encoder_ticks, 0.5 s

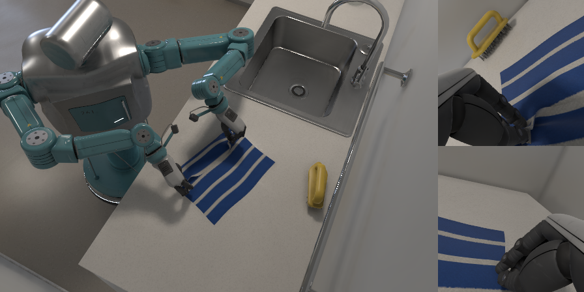R joints 115 -11 -93 77 -130 68 -76, 573 214 36, 16 39 -91, 98 2 18, 0, tips 14 43 123, 22 51 126, 4 50 125. L joints -49 94 81 136 63 -101 88, 448 411 31, 3 2 -100, -71 -70 -4, 0, tips 16 -37 125, 22 -50 126, 3 -44 124. Torso joints 165. Camera 1051 122 1109, -47 19 -86, 33 94 3
3355,1923,988,2928,574,2819,1181,0,14,43,123,22,51,126,4,50,125,1486,3122,2967,3593,2764,900,3054,0,16,-37,125,22,-50,126,3,-44,124,165

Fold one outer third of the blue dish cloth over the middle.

3371,1946,1017,2916,687,2786,1003,33,14,22,124,22,70,126,4,70,125,1486,3122,2967,3593,2765,900,3054,0,18,-69,110,18,-30,116,5,-37,120,165
